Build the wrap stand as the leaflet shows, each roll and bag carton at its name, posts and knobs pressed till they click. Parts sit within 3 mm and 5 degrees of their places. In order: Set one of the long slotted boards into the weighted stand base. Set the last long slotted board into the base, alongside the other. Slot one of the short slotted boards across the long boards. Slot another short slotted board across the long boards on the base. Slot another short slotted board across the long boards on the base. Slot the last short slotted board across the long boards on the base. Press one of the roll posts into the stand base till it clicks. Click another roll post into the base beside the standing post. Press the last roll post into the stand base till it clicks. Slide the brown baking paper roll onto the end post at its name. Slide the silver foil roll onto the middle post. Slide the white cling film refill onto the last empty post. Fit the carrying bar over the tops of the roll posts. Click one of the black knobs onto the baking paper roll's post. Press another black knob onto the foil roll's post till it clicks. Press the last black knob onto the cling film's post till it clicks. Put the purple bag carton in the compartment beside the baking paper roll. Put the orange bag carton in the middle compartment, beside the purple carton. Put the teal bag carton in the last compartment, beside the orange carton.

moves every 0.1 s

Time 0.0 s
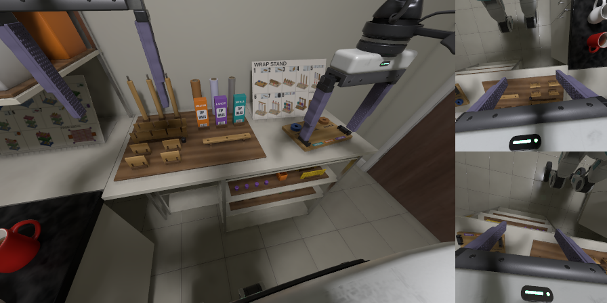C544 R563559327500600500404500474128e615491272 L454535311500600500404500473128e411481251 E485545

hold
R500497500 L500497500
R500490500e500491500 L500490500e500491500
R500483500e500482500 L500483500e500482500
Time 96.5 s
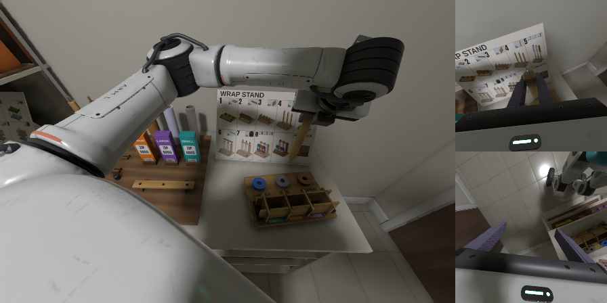C544 R620557233500600500416500555128e609501160 L563566349522571567595501468024e477524330 E534545

L539514473500506500500
L527517481500504499500e521504489
L515520490500502499500e512507494
L506520497
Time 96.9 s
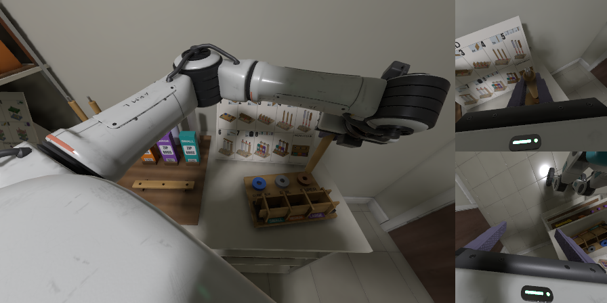C544 R620557233500600500416500555128e609501160 L575573341526571566593500462024e488527325 E534545

L501518499
L500510500
hold
hold
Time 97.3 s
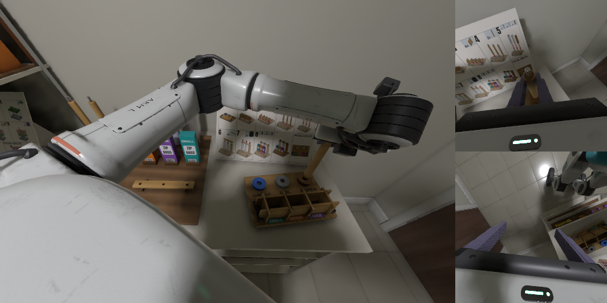C544 R620557233500600500416500555128e609501160 L576578340527571565593500462024e488530325 E534545

L499503500
L500506500
L500508500
L500509500
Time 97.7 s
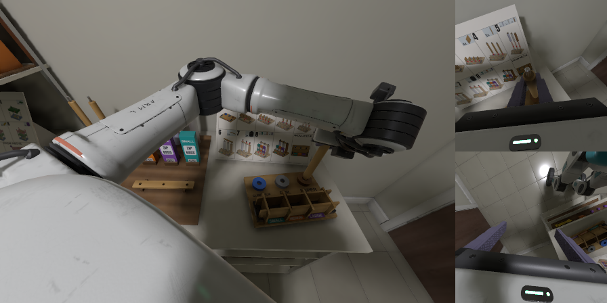C544 R620557233500600500416500555128e609501160 L576581340527571565593500462024e488531325 E534545

L500511500
L500512500
L500513500
L500513500
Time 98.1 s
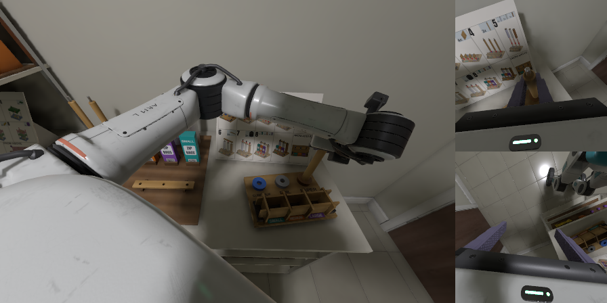C544 R620557233500600500416500555128e609501160 L576585341527571566593500462024e489534325 E534545

L500516501
L500520501
L500521501
hold
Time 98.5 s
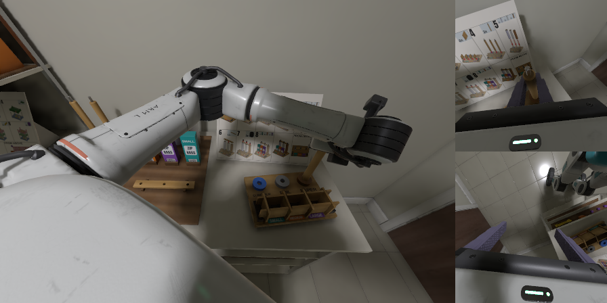C544 R620557233500600500416500555128e610501160 L577585341527569567593500462024e489534326 E534545

hold
L500516500
L499510500
L499505499
L499501499
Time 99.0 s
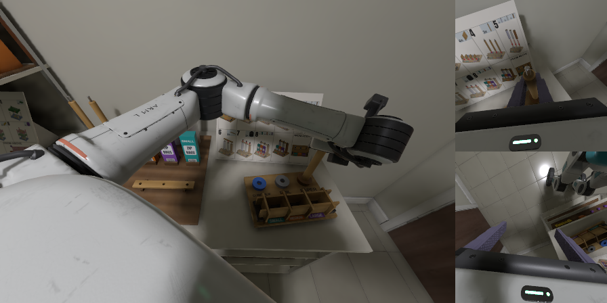C544 R620557233500600500416500555128e609501160 L576585341527569567593500462024e489534325 E534545

L499499499
L499497499
hold
hold
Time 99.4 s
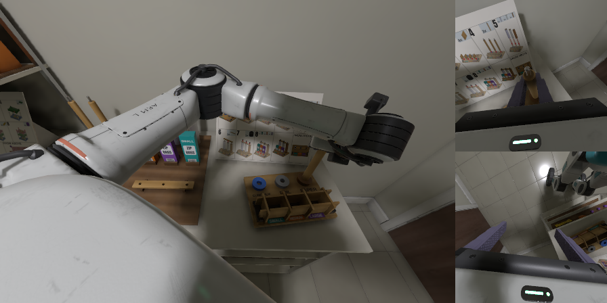C544 R620556233500600500416500555128e609501160 L576585341527570566593500462024e488534325 E534545

L500497500499500501517
hold
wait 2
L499497499
hold
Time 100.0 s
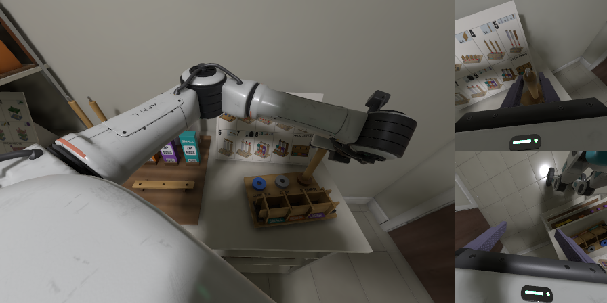C544 R620557233500600500416500555128e609501160 L576584341527570566593500462041e489533325 E534545

L498499497500500500500
L496494491
L493487485501500500500
L492481480
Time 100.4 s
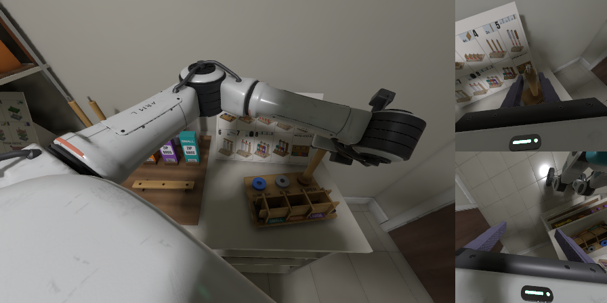C544 R620557233500600500416500555128e609501160 L574581337527570566593500462041e488532325 E534545

L490477479
L487474481500499500500
L481474491500498500504e492482502
L474474507500497500500e482472505
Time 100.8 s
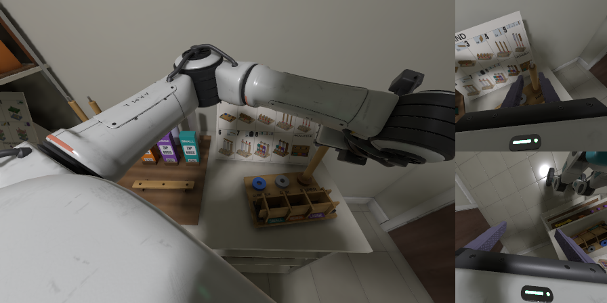C544 R620557233500600500416500555128e609501160 L568570330527569567593500463041e487525325 E534545

L467477519499495500500e471475510
L460483526499494500500e464479512
L456491528500494501500e459483512
L453498527500493501500e458492512
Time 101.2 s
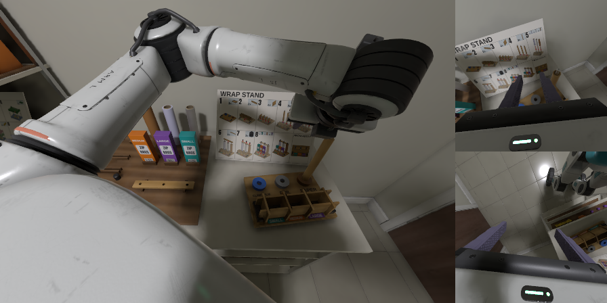C544 R620557233500600500416500555128e609501160 L551562339521569569595500470045e471515330 E534545

L451503524499493501500e459501511
L449503521500492500500e457504510
L448503518500492500500e457505507
L448503517500492501500e456504504
